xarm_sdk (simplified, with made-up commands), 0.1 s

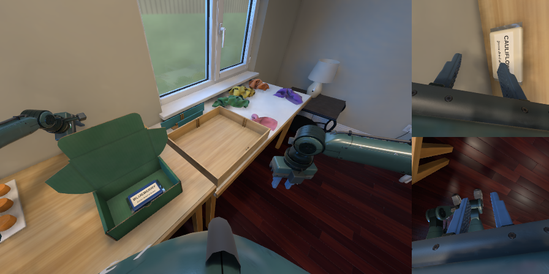R 401 -233 72, 0 -1 -100, 0 -100 1, 34. L 590 629 97, 61 20 -77, -72 -27 -64, 60. Base. Camera 113 7 527, 75 6 -66, 8 -100 0
right.set_servo_cartesian([401.1, -233.3, 72.5, 179.5, 0.0, 0.2])
right.set_gripper_position(262)
left.set_servo_cartesian([590.1, 628.8, 97.2, -140.3, -1.0, -70.1])
left.set_gripper_position(464)
base.move(0.0, 0.0, 0.0)

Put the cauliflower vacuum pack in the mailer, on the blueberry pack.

right.set_servo_cartesian([400.9, -233.3, 71.6, 179.5, 0.0, 0.2])
left.set_servo_cartesian([591.1, 630.5, 92.7, -139.5, -0.7, -70.2])
